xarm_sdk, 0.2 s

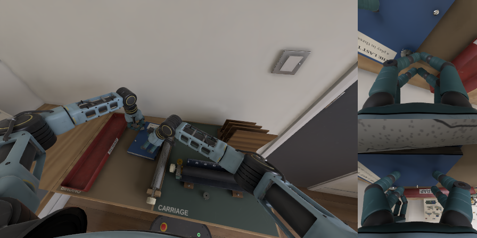R 436 220 45, 7 58 -81, -99 11 -1, 61, tips 19 -41 131, 19 37 131, -19 38 131, -19 -38 131. L 535 319 39, 7 4 -100, -47 88 0, 0, tips 18 11 130, 19 0 126, -19 -7 129, -19 7 129. Base. Camera 128 16 587, 67 11 -74, 16 -99 0
right.set_servo_cartesian([436.4, 219.5, 45.1, -179.6, 36.0, -95.8])
right.set_gripper_position(467)
right.move_thumb(18.7, -40.7, 131.2)
right.move_index(18.6, 36.8, 130.7)
right.move_middle(-18.6, 37.6, 131.0)
right.move_ring(-18.6, -37.5, 131.2)
left.set_servo_cartesian([534.5, 318.9, 39.0, 180.0, 4.6, -152.2])
left.set_gripper_position(0)
left.move_thumb(18.4, 11.1, 130.1)
left.move_index(18.6, -0.4, 126.4)
left.move_middle(-18.6, -6.9, 128.8)
left.move_ring(-18.6, 7.1, 128.7)
base.move(0.0, 0.0, 0.0)

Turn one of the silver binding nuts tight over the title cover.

right.set_servo_cartesian([437.4, 218.4, 36.6, -180.1, 36.0, -96.2])
right.set_gripper_position(439)
right.move_thumb(19.4, -38.3, 131.4)
right.move_index(18.6, 33.4, 131.2)
right.move_middle(-18.6, 33.6, 131.0)
right.move_ring(-18.6, -33.5, 131.2)
left.set_servo_cartesian([535.9, 313.4, 36.5, 179.9, 4.8, -155.8])
left.move_thumb(18.4, 5.1, 127.7)
left.move_index(18.6, 0.9, 126.0)
left.move_middle(-18.6, 0.3, 126.0)
left.move_ring(-18.6, -0.2, 125.9)
base.move(0.0, -0.1, 0.0)
